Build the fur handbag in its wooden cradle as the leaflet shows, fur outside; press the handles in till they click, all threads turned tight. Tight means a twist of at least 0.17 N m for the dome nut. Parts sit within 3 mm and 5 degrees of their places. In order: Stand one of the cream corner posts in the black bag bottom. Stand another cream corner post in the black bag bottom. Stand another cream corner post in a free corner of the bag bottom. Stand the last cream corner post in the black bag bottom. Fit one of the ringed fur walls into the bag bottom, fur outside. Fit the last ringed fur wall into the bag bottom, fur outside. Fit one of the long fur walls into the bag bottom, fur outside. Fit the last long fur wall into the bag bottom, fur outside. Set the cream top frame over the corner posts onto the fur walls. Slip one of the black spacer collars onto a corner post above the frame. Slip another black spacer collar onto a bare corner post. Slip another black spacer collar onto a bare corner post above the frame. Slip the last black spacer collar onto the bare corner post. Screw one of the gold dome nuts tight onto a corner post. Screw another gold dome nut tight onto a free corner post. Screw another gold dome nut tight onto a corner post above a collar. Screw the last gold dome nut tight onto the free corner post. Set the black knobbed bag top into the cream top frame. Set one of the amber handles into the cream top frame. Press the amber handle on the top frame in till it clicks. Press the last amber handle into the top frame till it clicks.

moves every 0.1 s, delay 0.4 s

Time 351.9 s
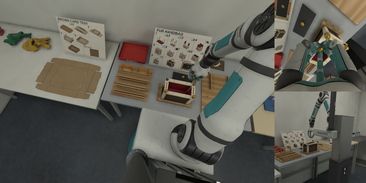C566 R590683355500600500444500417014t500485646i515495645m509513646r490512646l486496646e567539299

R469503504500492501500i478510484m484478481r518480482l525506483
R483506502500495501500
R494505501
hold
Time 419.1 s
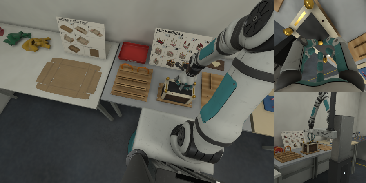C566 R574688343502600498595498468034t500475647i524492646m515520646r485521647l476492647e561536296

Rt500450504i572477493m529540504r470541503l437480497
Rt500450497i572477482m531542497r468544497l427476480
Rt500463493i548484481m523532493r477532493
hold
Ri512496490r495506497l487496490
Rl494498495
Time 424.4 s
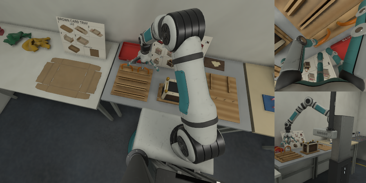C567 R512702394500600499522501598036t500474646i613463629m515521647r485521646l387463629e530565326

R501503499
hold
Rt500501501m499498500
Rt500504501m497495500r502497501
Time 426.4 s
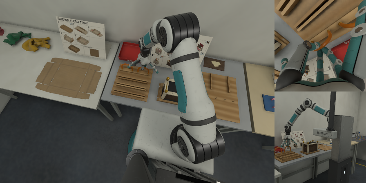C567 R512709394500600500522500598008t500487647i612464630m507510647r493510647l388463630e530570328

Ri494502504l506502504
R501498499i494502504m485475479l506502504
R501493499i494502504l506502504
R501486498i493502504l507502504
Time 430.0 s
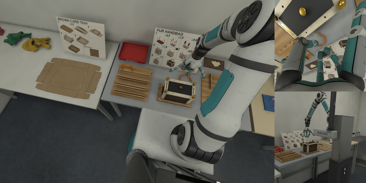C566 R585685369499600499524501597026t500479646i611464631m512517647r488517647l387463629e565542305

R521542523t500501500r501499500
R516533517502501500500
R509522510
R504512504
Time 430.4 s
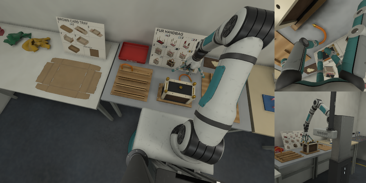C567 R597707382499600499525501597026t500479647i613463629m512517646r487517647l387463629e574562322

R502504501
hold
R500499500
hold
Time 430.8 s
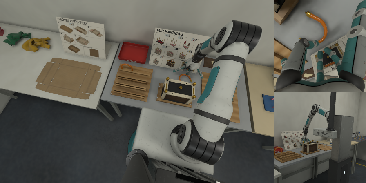C567 R602720389499600500526500596024t500480647i611464631m512517647r488516647l387463629e579578329

hold
R500504499500500499500
R501510499
R501513500
R501514500
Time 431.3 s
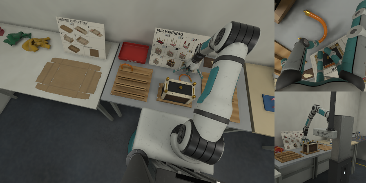C567 R603721389500600501526500596024t500480647i611464631m512517647r488516647l387463629e579579330

R500514499
R500512499
R500510499
R500508498
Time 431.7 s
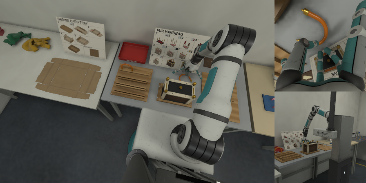C567 R603726390501600500526500597024t500480647i611464631m512517647r488516647l387463629e580582331

R500505499
hold
hold
Rt500502500m499499500r501499500
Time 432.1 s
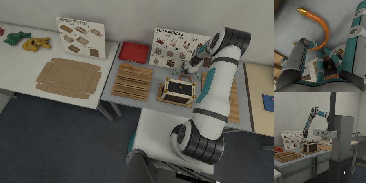C567 R603732390501600500526500596024t500480647i611464631m512517647r488516647l387463629e580587332

Rt500505500m497496500r503496500
hold
Rt500505500m497496500r503496500
Rt500505500m497496500r503496500
Rt500505500m497496500r503496500
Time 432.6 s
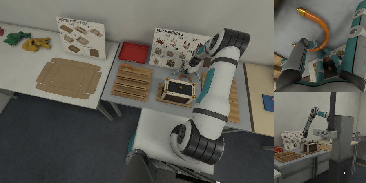C567 R603732390501600500526500596023t500481647i611464631m512516647r489516647l387463629e580588333

Rt500500499m498497500r503495500
Rt500505497i501500499m497496497r503496497l501500501
Rt500510493i498501502m495493494r505493494l504501503
R500500498t500515492i495502504m493491493r506491493l507502506
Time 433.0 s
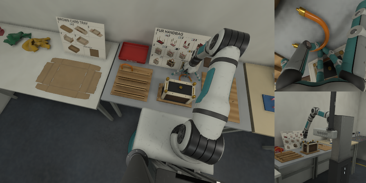C567 R603732390501600500526499596012t500487647i611464631m509512647r492511647l387463629e580588333

Ri493502506l506502505
Ri493502505m494491494l506502505
Rt500512493i494502505r506491494l506502505
Ri494502504l506502505
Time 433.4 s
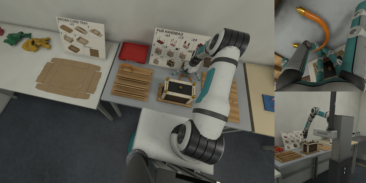C567 R603732390501600500526499596009t500488646i610464632m508510646r493510646l390464631e580588333

Ri494502504l506502504
Ri497501502
R500496499i497501502m495491494
R500492499i497501502l504502502
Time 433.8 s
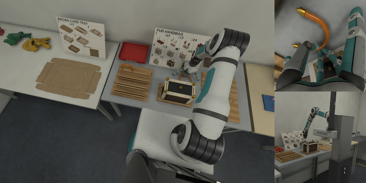C567 R603732390501600500526500596008t500489646i602467638m507511646r493510646l397466637e580588333

R500489499i498501501l505502503
R500488499
R500484499i499500500l505501502
R501479499i498501501
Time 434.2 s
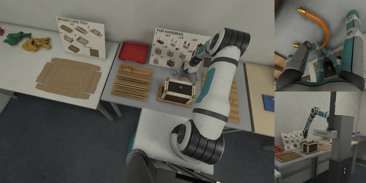C567 R603731390501600500526500596008t500489646i597468642m507511646r493510646l402468641e580587332

R501479499
R500483498i497501502l502501501
R500490499
hold
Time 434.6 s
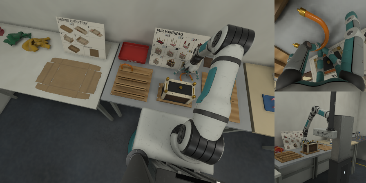C567 R603725390501600501526499596008t500488646i595469643m507511646r493510646l408470644e580583331

hold
Ri500500499r505490494
hold
hold
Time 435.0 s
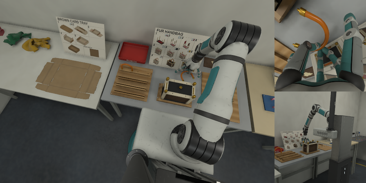C567 R603720390501600501526499596008t500488646i592470644m507511646r493510646l411471645e579578329

R500493498500501500500i498500501m496491495
R499486498
R495474497500503500500
R489464495499507500500
R479456491500514500500
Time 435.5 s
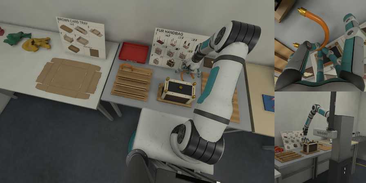C567 R603720390501600500526499596008t500488646i592470644m507511646r493510646l411471645e579578329

R469455488500520500500
R460460484500526501500
R454467482499530501500
R449475480499533501500
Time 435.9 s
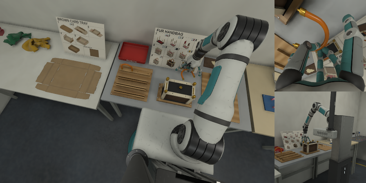C567 R600710389501600500532500595008t500488646i590471645m508510646r493510646l411471645e576570326

R447481479500535501500
R446487479500536500500
R445492479500536500500
R444497478500536501500
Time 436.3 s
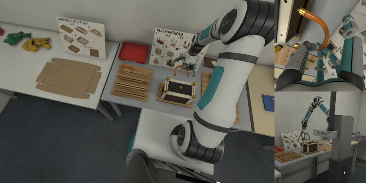C566 R584692383501600500564499576008t500488646i589471645m508510646r493510646l411471645e566554317

R445502478500537501500
R446508478500537501500
R447513479500536501500
R448519480500534501500
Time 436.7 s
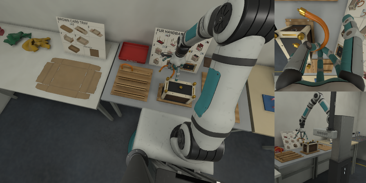C566 R560687375501600500595499533008t500488646i589471645m508510646r493510646l411471645e554545310

R451526480500532501500
R458535482500529501500
R465541485500524501500
R476541490500517501500
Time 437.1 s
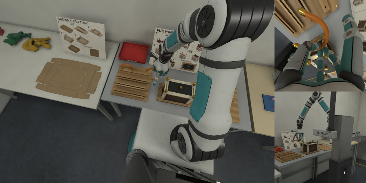C566 R535690366501600500598499478008t500488646i589471645m508510646r493510646l411471645e543544308

R486537494501510501500
R494527496501505501500
R498517497
hold
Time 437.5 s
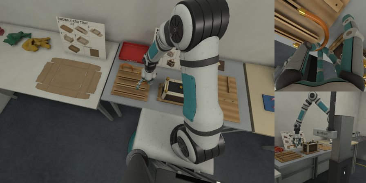C566 R516705359501600499579499439008t500488646i589471645m508510646r493510646l411471645e530552315

R501501499
hold
hold
R501502499
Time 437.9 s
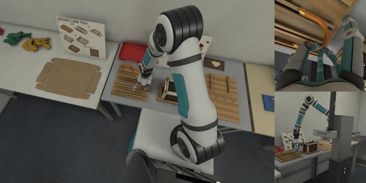C567 R512718357500600500573499432008t500488646i589471645m508510646r493510646l411471645e525561321

R501506499
R501509500
R501510500
R501509499
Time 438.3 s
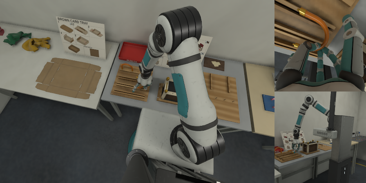C566 R512718358500600500573500432008t500488646i589471645m508510646r493510646l411471645e525561321

R501507499
hold
R501501499t500509494m497493496r503492495
Rt500503499m499497499r501497499
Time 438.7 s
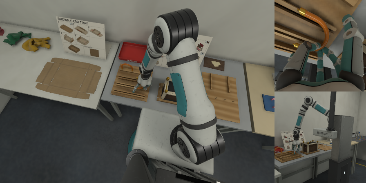C566 R512722358500600500573500432008t500488646i589471645m508510646r493510646l411471645e525564323

Rt500499500m500501500r500501500
hold
Rt500500499m501501499r499501499
Rt500499499
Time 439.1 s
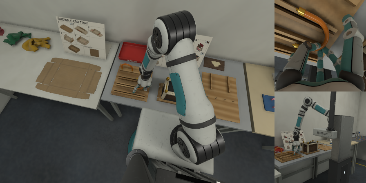C566 R512725358500600500573500432008t500488646i589471645m508510646r493510646l411471645e524566325

Rt500497500m502502500r498502500
Rt500492500i508498496m504505500r496505500l492497496
Rt500493500i513496492l485495491
Rt500496500i513496492r497504500l482494489
R500498499i513496491m501501501l486496490
R500493499i511496492l490497492
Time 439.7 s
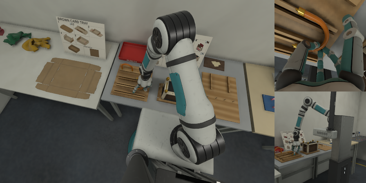C566 R512725358500600500573500432015t500485646i590471645m509513646r491512646l411471645e524566325

R501488499i509497493
R502486500500497501500l498499498
R502485502500493501500i503499497l496499496
R503490504500485500500
